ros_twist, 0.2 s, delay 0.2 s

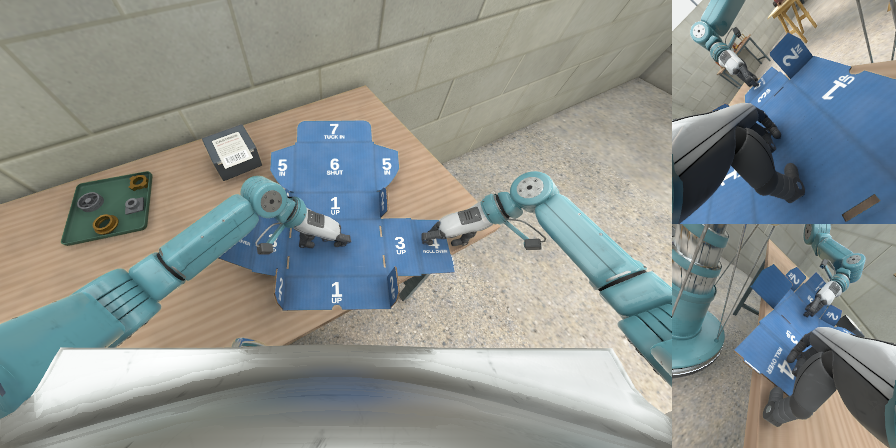R 402 -257 1, -1 9 -100, -2 100 9, 29, tips 16 17 107, 16 77 108, 6 43 74. L 397 29 -1, 1 0 -100, -2 100 -1, 29, tips 16 -17 107, 16 -78 107, 6 -43 74. Base. Head 0 60. Camera 116 0 595, 50 0 -87, 0 -100 0

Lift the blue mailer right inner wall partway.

right_twist: {linear: {x: -0.005, y: 0.032, z: -0.003}, angular: {x: 0.00, y: 0.00, z: 0.00}}
right_gripper: {position: 0.029}
right_thumb: {thumb_x: 0.000, thumb_y: 0.000, thumb_z: 0.000}
right_index: {index_x: 0.000, index_y: 0.000, index_z: 0.000}
right_middle: {middle_x: 0.000, middle_y: 0.000, middle_z: 0.000}
left_twist: {linear: {x: 0.000, y: 0.000, z: 0.000}, angular: {x: 0.00, y: 0.00, z: 0.00}}
left_gripper: {position: 0.031}
left_thumb: {thumb_x: -0.010, thumb_y: 0.004, thumb_z: 0.000}
left_index: {index_x: 0.000, index_y: 0.000, index_z: 0.000}
left_middle: {middle_x: 0.000, middle_y: 0.000, middle_z: 0.000}
cmd_vel: {linear: {x: 0.000, y: 0.000}, angular: {z: 0.00}}
head: {pan: 0.00, tilt: 0.00}
